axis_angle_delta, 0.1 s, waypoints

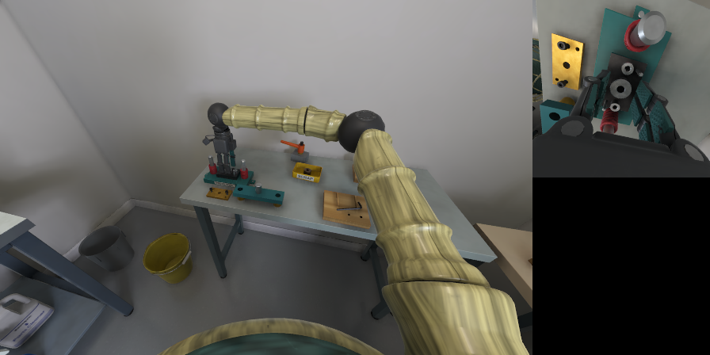R 820 97 926, 0 1 -100, 94 -33 0, 46. Camera 137 -9 1384, 78 -8 -62, -10 -99 0

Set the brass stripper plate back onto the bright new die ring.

position: -0.1 -0.1 0.8; rotation: -0.93 0.13 0.34 0.4; gripper: 4.7
